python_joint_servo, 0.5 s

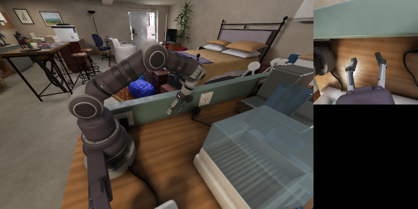R joints 11 54 7 66 -19 74 -82, 294 15 93, -24 22 -95, 97 10 -23, 50. Camera 43 -264 401, 39 70 -60, 87 -49 0
arm.servo_j([0.190, 0.951, 0.126, 1.154, -0.339, 1.297, -1.428])
arm.gripper.move(0.050)

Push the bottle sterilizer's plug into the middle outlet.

arm.servo_j([0.103, 0.858, -0.034, 1.301, -0.358, 0.802, -1.598])
